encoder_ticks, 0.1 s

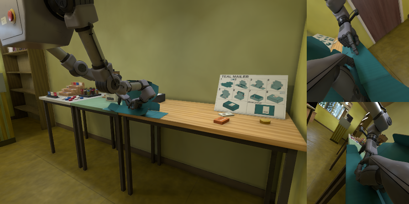R joints 20 -5 67 49 -71 -79, 535 -63 796, 11 29 -95, 32 89 31, 0, tips 33 78 95, 27 115 120, 5 40 64, -11 38 59, -27 37 55. L joints 40 -9 40 31 -73 -90, 581 79 795, 6 0 -100, -6 100 0, 96, tips 16 8 124, 26 -104 124, 5 -116 124, -16 -106 122, -40 -102 103. Torso joints 692. Base. Camera -335 -777 1110, 83 52 -21, 53 -85 -2
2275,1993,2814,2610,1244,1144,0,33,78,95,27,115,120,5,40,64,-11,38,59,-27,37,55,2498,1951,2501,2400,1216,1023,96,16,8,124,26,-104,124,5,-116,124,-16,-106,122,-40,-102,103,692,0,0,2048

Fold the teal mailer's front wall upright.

2274,1976,2792,2546,1267,1163,0,33,78,95,24,82,127,5,40,64,-11,38,59,-27,37,55,2478,1950,2513,2392,1212,1017,87,17,8,123,25,-97,126,5,-105,126,-16,-106,122,-39,-101,103,690,0,0,2048
